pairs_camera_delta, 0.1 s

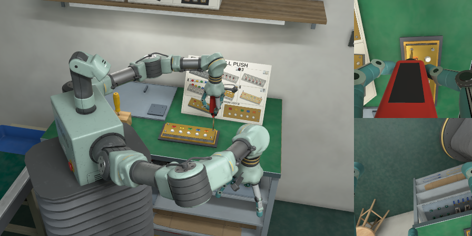R 215 247 1304, 0 80 60, -47 -53 71, 142, tips 0 -82 147, 71 41 147, -71 41 147. L 169 -45 1877, 1 80 60, 27 58 -77, 38, tips 0 24 146, 30 -17 145, -19 -13 145. Base. Camera 1254, 0 -80 -60

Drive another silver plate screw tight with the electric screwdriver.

R: position x=+0 y=+0 z=+0 rotation rx=+0.0 ry=+0.0 rz=+0.0 | L: position x=-1 y=+4 z=+3 rotation rx=+0.0 ry=-0.1 rz=+0.2 grip=-15 thumb thumb_x=+2 thumb_y=-30 thumb_z=-16 index index_x=-40 index_y=+26 index_z=-27 middle middle_x=+26 middle_y=+14 middle_z=-16 | base forward=+0 left=+0 turn_left=+0.0
